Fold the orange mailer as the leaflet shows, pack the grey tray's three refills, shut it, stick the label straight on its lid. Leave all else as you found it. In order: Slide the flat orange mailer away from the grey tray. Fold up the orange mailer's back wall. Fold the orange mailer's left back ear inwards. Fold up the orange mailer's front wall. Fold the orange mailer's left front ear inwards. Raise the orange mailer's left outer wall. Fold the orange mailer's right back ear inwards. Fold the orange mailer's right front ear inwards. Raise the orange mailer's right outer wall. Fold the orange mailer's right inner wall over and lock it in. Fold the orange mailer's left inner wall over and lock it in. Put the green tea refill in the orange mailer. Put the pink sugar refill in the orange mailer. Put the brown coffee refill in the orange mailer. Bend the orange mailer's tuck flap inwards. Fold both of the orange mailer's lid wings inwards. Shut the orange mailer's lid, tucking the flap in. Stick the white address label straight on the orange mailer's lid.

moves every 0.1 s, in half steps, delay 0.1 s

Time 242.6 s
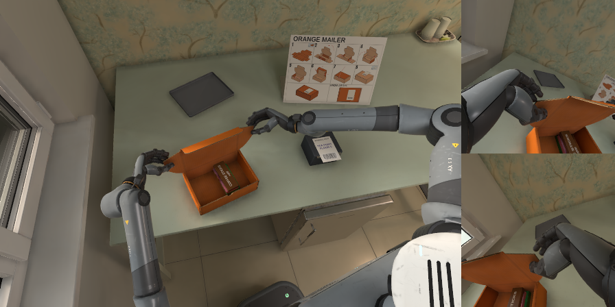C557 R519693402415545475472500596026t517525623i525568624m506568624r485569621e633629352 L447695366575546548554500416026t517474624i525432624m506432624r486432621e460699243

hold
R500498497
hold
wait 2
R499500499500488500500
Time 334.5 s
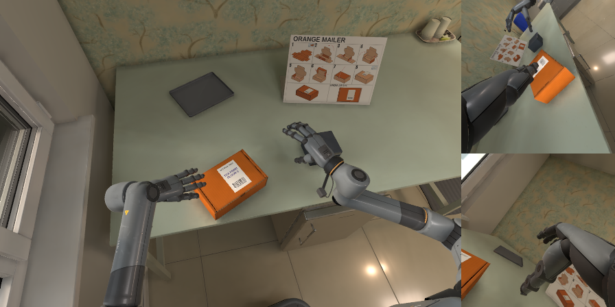C557 R552685377450563559465423553096t517487622i529606623m506607625r482607621e665692302 L456706337497598520417508445028t558397574i533357596m506347601r478356597e450662231

hold
hold
hold
hold
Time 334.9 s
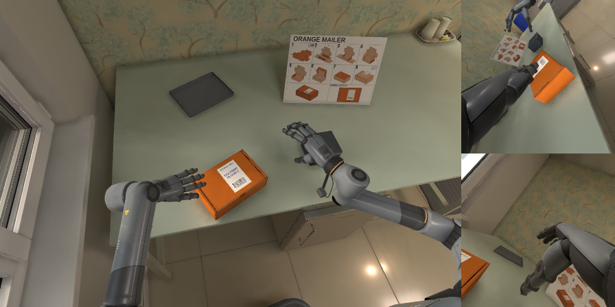C557 R552685377450563559465423553096t517487622i529606623m506607625r482607621e665692302 L456706337497598520417508445028t558397574i533357596m506347601r478356597e450662231

hold
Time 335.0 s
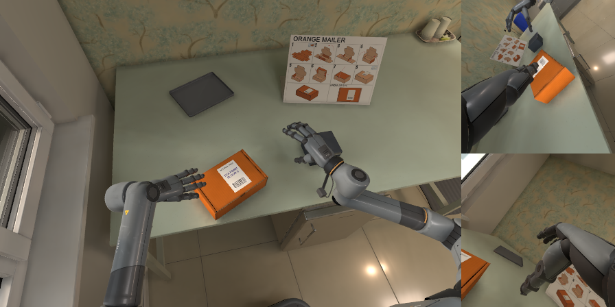C557 R552685377450563559465423553096t517487622i529606623m506607625r482607621e665692302 L456706337497598520417508445028t558397574i533357596m506347601r478356597e450662231

hold
hold
hold
hold
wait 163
done
